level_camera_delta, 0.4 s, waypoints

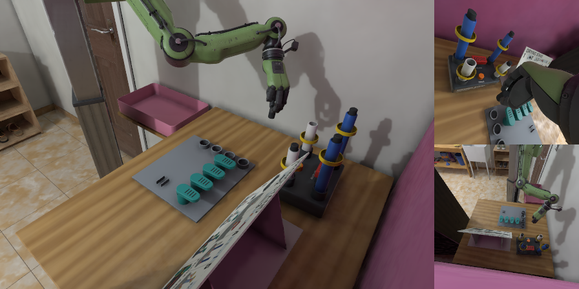R 179 428 748, -10 99 -2, 16 -1 -99, 13, tips 15 32 124, 24 60 126, 6 60 126, -10 42 56. Base. Camera 662, 0 61 79, 100 0 0

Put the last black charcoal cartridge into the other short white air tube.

R611476476513476491488t501518494i498490497m499491496r500500500 B500500500
